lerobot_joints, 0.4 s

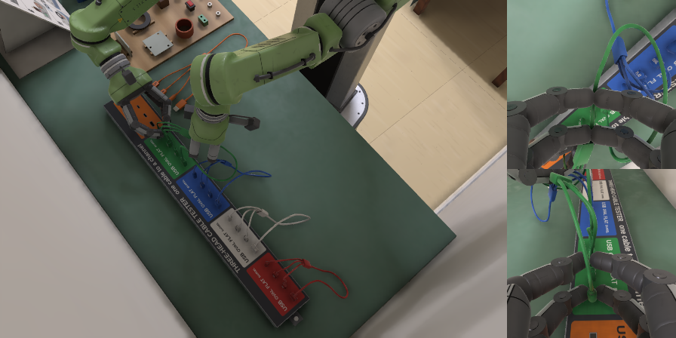R joints 12 12 39 26 96 -101 21, 598 -76 63, 20 88 -44, 97 -22 -2, 0, tips 18 -9 144, 18 7 144, -18 10 146, -18 -10 147. L joints -16 11 50 47 138 130 -1, 574 35 115, 5 -10 -99, 87 48 0, 0, tips 18 8 131, 18 -5 131, -18 -6 131, -18 7 131. Torso joints 735. Base. Camera 856 308 980, -32 -17 -93, -61 79 6
{"right_j1.pos": 11.9, "right_j2.pos": 11.9, "right_j3.pos": 39.3, "right_j4.pos": 25.7, "right_j5.pos": 95.9, "right_j6.pos": -100.8, "right_j7.pos": 20.6, "right_grip.pos": 0, "right_thumb_x.pos": 18.4, "right_thumb_y.pos": -9.5, "right_thumb_z.pos": 144.1, "right_index_x.pos": 18.4, "right_index_y.pos": 6.7, "right_index_z.pos": 144.3, "right_middle_x.pos": -18.4, "right_middle_y.pos": 10.3, "right_middle_z.pos": 146.3, "right_ring_x.pos": -18.4, "right_ring_y.pos": -9.6, "right_ring_z.pos": 146.6, "left_j1.pos": -16.0, "left_j2.pos": 11.0, "left_j3.pos": 50.1, "left_j4.pos": 46.8, "left_j5.pos": 137.9, "left_j6.pos": 129.9, "left_j7.pos": -0.7, "left_grip.pos": 0, "left_thumb_x.pos": 18.0, "left_thumb_y.pos": 8.2, "left_thumb_z.pos": 131.3, "left_index_x.pos": 18.4, "left_index_y.pos": -5.1, "left_index_z.pos": 131.5, "left_middle_x.pos": -18.4, "left_middle_y.pos": -6.4, "left_middle_z.pos": 131.3, "left_ring_x.pos": -18.4, "left_ring_y.pos": 6.7, "left_ring_z.pos": 131.0, "t1.pos": 734.6, "forward.pos": 0.0, "left.pos": 0.0, "turn_left.pos": 0.0}

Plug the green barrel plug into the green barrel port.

{"right_j1.pos": 11.9, "right_j2.pos": 12.0, "right_j3.pos": 39.0, "right_j4.pos": 25.7, "right_j5.pos": 95.8, "right_j6.pos": -100.8, "right_j7.pos": 20.4, "right_grip.pos": 0, "right_thumb_x.pos": 18.4, "right_thumb_y.pos": 7.7, "right_thumb_z.pos": 135.6, "right_index_x.pos": 18.4, "right_index_y.pos": -15.9, "right_index_z.pos": 130.3, "right_middle_x.pos": -18.4, "right_middle_y.pos": -18.6, "right_middle_z.pos": 130.5, "right_ring_x.pos": -18.4, "right_ring_y.pos": 19.1, "right_ring_z.pos": 130.0, "left_j1.pos": -16.0, "left_j2.pos": 11.0, "left_j3.pos": 50.2, "left_j4.pos": 46.8, "left_j5.pos": 137.8, "left_j6.pos": 130.0, "left_j7.pos": -0.7, "left_grip.pos": 0, "left_thumb_x.pos": 18.1, "left_thumb_y.pos": -6.5, "left_thumb_z.pos": 120.5, "left_index_x.pos": 18.4, "left_index_y.pos": 16.7, "left_index_z.pos": 114.6, "left_middle_x.pos": -18.4, "left_middle_y.pos": 15.7, "left_middle_z.pos": 114.7, "left_ring_x.pos": -18.4, "left_ring_y.pos": -13.9, "left_ring_z.pos": 115.6, "t1.pos": 734.4, "forward.pos": 0.1, "left.pos": 0.0, "turn_left.pos": 0.0}
